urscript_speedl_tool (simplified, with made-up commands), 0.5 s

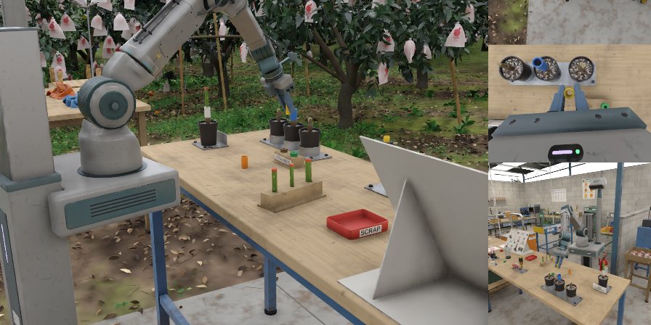R 139 318 1761, 40 88 24, 54 -1 -84, 17. Base. Camera 480, -1 27 96, 100 2 0

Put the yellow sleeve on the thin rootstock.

speedl(in_tool([0.067, -0.221, 0.025, 0.14, 0.00, -0.27]), a=5)
rq_move(223)
set_base([0.000, 0.000, 0.000])
